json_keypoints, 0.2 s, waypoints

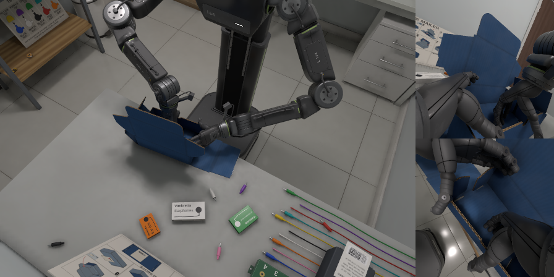R 460 -7 833, -45 -13 -88, 82 32 -47, 70, tips 12 -2 104, 18 80 105, 4 80 105, -11 81 102, -23 81 89. L 491 68 880, 14 -91 -38, -97 -5 -24, 81, tips 19 32 89, 18 -110 90, 4 -111 91, -11 -111 88, -27 -108 65. Base. Camera 921 375 1740, -44 -23 -86, -51 86 3
{"right": {"points": [514.1, 7.7, 939.1, 422.7, -22.1, 854.4, 496.5, 7.1, 812.1], "thumb": [12.1, -2.2, 104.4], "index": [17.7, 80.3, 105.4], "middle": [3.5, 80.5, 104.9], "ring": [-10.8, 81.1, 101.9], "little": [-23.0, 80.7, 89.5]}, "left": {"points": [475.2, 177.8, 925.6, 442.6, 65.8, 868.1, 540.2, 70.3, 891.8], "thumb": [19.2, 31.8, 88.6], "index": [17.6, -110.0, 89.7], "middle": [3.7, -110.6, 90.6], "ring": [-10.9, -111.2, 87.7], "little": [-26.5, -108.3, 65.0]}, "base": [0.0, 0.0, 0.000]}

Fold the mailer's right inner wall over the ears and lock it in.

{"right": {"points": [491.6, 9.6, 945.9, 410.3, -22.0, 849.9, 495.6, 12.8, 816.4], "thumb": [11.9, -2.2, 104.5], "index": [17.7, 89.3, 103.4], "middle": [3.4, 87.2, 105.1], "ring": [-10.9, 81.2, 101.9], "little": [-23.3, 82.1, 89.3]}, "left": {"points": [476.1, 175.4, 917.3, 441.9, 62.6, 862.4, 540.2, 67.5, 883.2], "thumb": [11.9, 31.7, 88.7], "index": [17.5, -109.9, 89.8], "middle": [3.8, -110.4, 90.7], "ring": [-10.9, -111.3, 87.6], "little": [-33.6, -107.3, 65.0]}, "base": [0.1, 0.0, 0.000]}
